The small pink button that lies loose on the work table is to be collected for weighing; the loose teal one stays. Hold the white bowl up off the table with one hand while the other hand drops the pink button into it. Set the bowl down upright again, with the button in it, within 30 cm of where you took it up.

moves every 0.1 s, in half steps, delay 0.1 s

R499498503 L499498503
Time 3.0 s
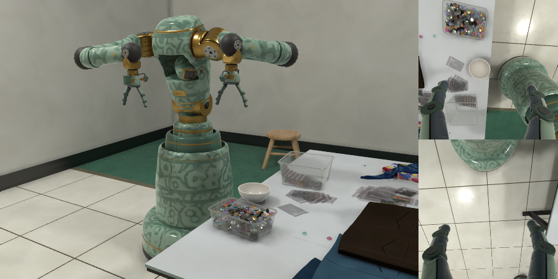C514 R436551589500600500584500446083t500451596i500549597e386513627 L517545549500600500416500554083t500550596i500451597e564510590

R499502503 L501502502
R501514502e501528497 L501512502e497520497
R501528502e500552496 L499526503e494546496
R498540501e500564494 L499540503e493562494
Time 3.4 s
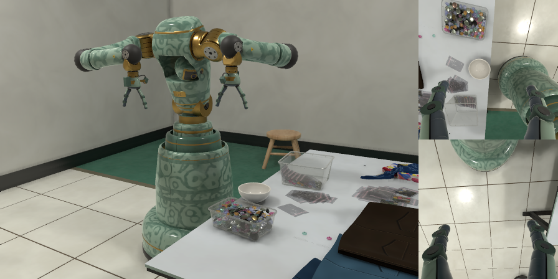C514 R436554589500600501584500446083t500450596i500549597e386518627 L517548549500600500416500554083t500550596i500451597e564515590

R498550501e500568494 L501550502e492566497
R501552502500500500500e500568494 L501552502500500500500e492566497
R502548504e500562494 L499548503e492562497
R499540503e497554493 L499540503e494556496
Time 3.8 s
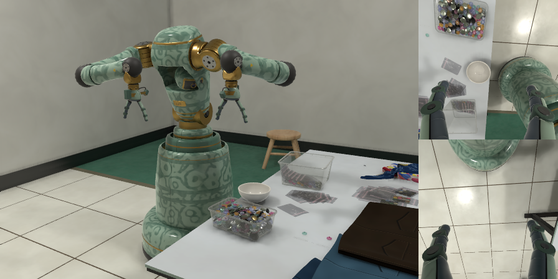C514 R436564589500600501584500446083t500450596i500549597e386529626 L517558549500600501416500554083t500550596i500451597e563527590

R499542503e497554493 L502540504e494558496
R501542502e497556493 L502540504e492560497
R501540502e499554492 L499538503e491558495
R501538502e497552493 L499536503e491552495
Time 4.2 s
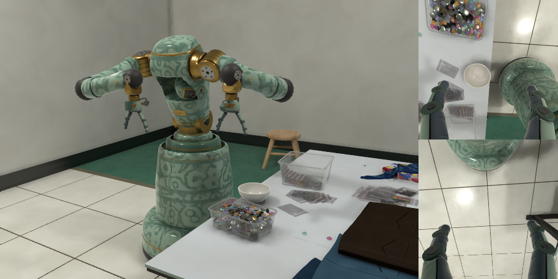C514 R436573589500600501584500446083t500450596i500549597e385541625 L517567549500600500416500554083t500550596i500451597e562540590

R499538503e497552493 L501538502e494552496
R499538503e497554493 L501540502e492556497
R499538503e498552490 L499538503e491556495
R501534502e498552490 L500532504e491556495
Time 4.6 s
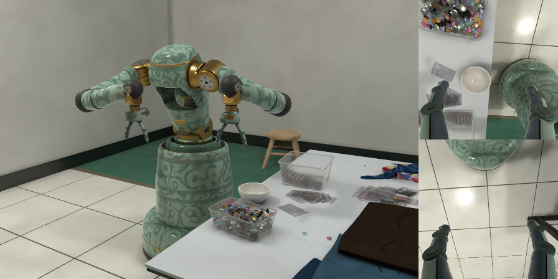C514 R436582589500600501584500446083t500450596i500549597e385552623 L517576549500600500416500554083t500550596i500451597e560552590

R501524502e499548487 L502526504e491552493
R501512502e501532491 Le493534494
hold
hold
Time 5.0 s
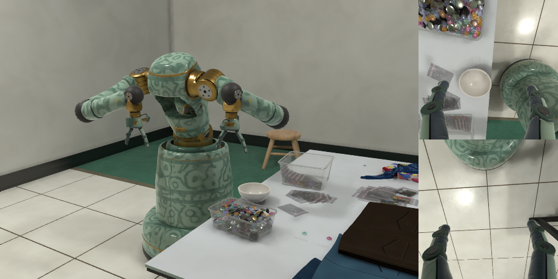C514 R436586589500600500584500446083t500450596i500549597e385562620 L517580549500600500416500554083t500550596i500451597e558563589

hold
hold
hold
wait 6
R504498498502516499500t500503501i500495502e498486494 L514504503502498504500t500497501i500505502e505506511
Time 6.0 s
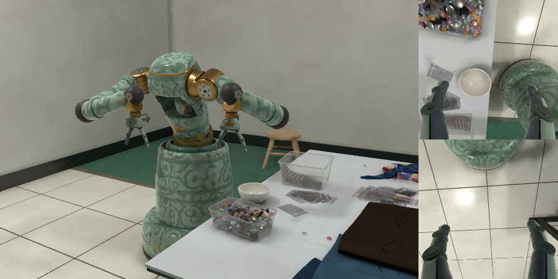C514 R436587589500600501584500446083t500450596i500549597e385562621 L517581549500600500416500554083t500550596i500451597e558563589

R511498495504532498500t500512503i500482504e497470486 L530510505504496509500t500488504i500519505e511510526
R517496493506538498500t500505501i500495501e500462483 L544516508505494511500t500495500i500505500e516506539
R520496490507538495500t500514502i500478502e503460481 L553518509504494509500t500488502i500519502e518500544
R521496489507538495500t500497498i500505497e507460480 L558522509504494509500t500504498i500495497e519494546
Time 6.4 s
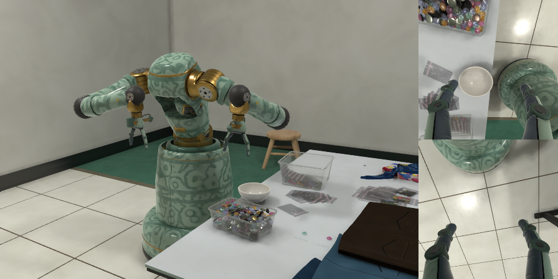C514 R438586588501600503573501432069t500458599i500538600e385556618 L522583550495600503415494552069t500542599i500462600e560565594

R523496488507538497500t500503500i500495500e511472480 L559524508506494510500t500501498i500496497e518490544
R523496488507538497500t500518499i500475496 L559524508506496510500t500501498i500494497e518482540
R523496488507538495500t500501498i500503497 L558526509504496509500t500496499i500499498e517478536
R522498491505538496500t500498498i500507498 L556528510504494509500t500495499i500503499e515476531
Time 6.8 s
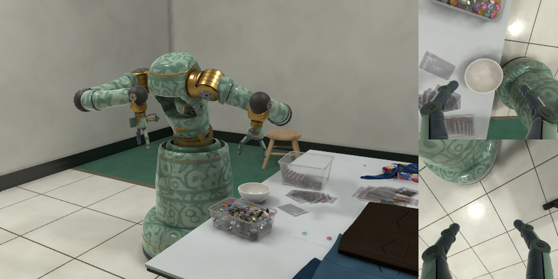C514 R444586585506599508548504412042t500470599i500523599e388551613 L536589551486599507413484548069t500541597i500461597e565562606

R522496491506538498500t500496498i500510498 L556530510504494509500t500489500i500516500e509488527
R521496489507538497500t500498499i500506498 L554534510504496509500t500497500i500504500e504498520
R523498488507538497500t500502499i500502499 L550538512506496509500t500499500i500504500
R523498488506538498500t500500499i500501500 L541540511506494510500t500501500i500499500
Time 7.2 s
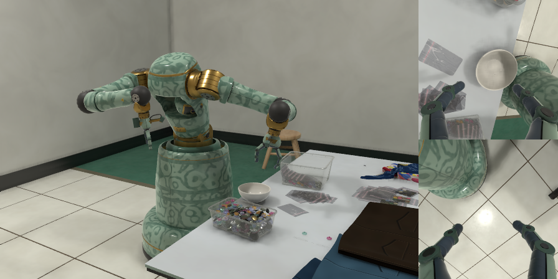C514 R448585582510599510525508404056t500466597i500533597e391552611 L546595553480597509413478544052t500533597i500470597e566561611

R521496489506538498500t500502500i500499500 L532542511505494511500t500499500i500503500
R521496489505538496500t500507500i500490500 L519538510504494509500t500497500
R523498488507538495500t500504501i500496500 L507532508506496509500t500495500i500505500
R524498490507538497500t500508500i500487499 L500524506506496509500
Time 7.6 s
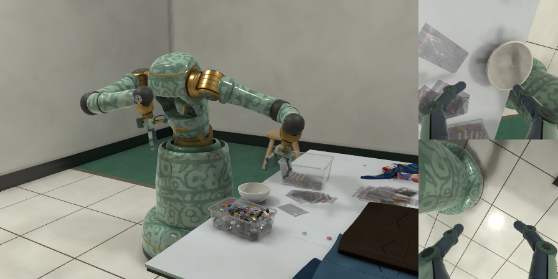C514 R454585579516598511494512401049t500470596i500530597e395553608 L554605555471595512413469539051t500532597i500471597e566563613

R520498492506534498500t500520496i500472492 L498518505504494509500t500497500
R513498495504522498500t500501500i500494500 L497508503502496506500t500498500
Rt500492500i500511501
Ri500518503 Lt500497500i500507499
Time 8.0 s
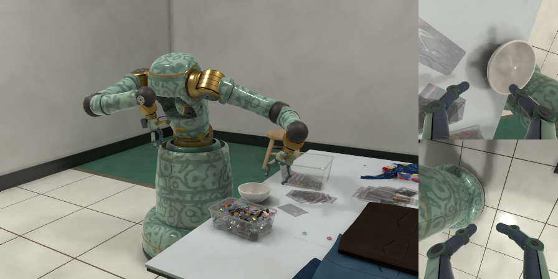C514 R457585577520597512474517405024t500479596i500514595e397554607 L553608556466593514414463536044t500528597i500474597e565564613

Rt500494500 L501498502t500491499i500515497
Lt500499500i500499500
hold
R499498503 L499496503
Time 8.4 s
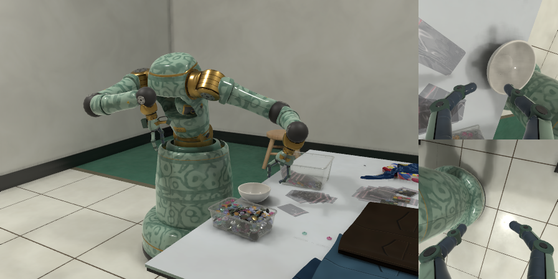C514 R457585577520597512474517405048t500470596i500529597e397554607 L553608556466593514414463536033t500524596i500480596e565564613

R497498503
hold
hold
R501498502
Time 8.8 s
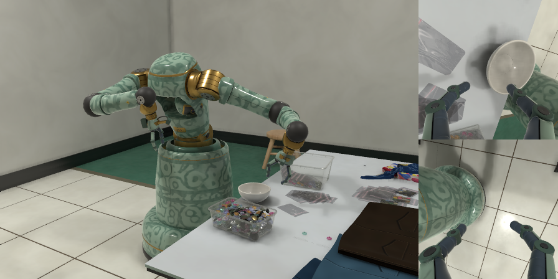C514 R457585578520597512474517405049t500470596i500530597e397554607 L553608556466593514414463536041t500526597i500474597e565564613

hold
R506498500500508500500t500504500i500495500 L497508503t500496499i500505499
R513498495503524497500t500510499i500486498 L492524507t500489498i500515497
R520498492505534496500t500505500i500493499 L487538510t500494499i500508499
R524498490507538497500t500516496i500477493 L482542509t500483495i500524492
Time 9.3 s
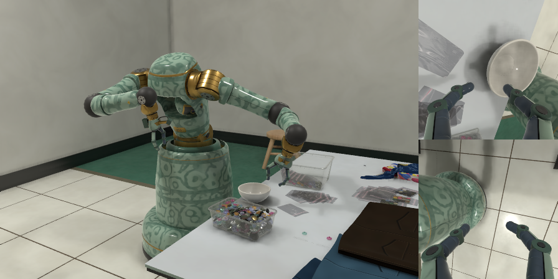C514 R460585576523597511461519410033t500477596i500521596e398555607 L552613557466593514414463536024t500519595i500484595e565566614

R524498490507538497500t500499501i500503501 L484538509t500499501i500501501
R521500489506538498500e515500494 L488532507t500503501i500494502
R521500489506538498500t500495502i500509503e514496492 L491524504t500505503i500491504
R524500490507538495500 L493518503i500495502
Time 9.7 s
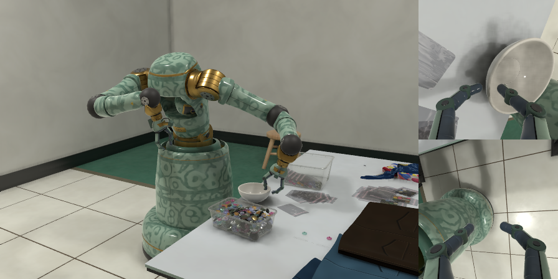C514 R464585574527596509441524423031t500478596i500520597e401555605 L549620558466593514414463536020t500517596i500486596e564568614

R519500492505530496500 L495512504
R508498499502514499500
R501498502500504500500
hold
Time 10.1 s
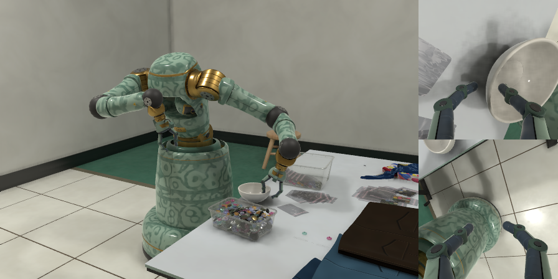C514 R467585573530595507429527435032t500478597i500521597e403555604 L548622558466593514414463536022t500517597i500483597e563569614

Lt500494500i500506500
hold
Lt500494500i500506500
Lt500494500i500506500
Lt500494500i500501500
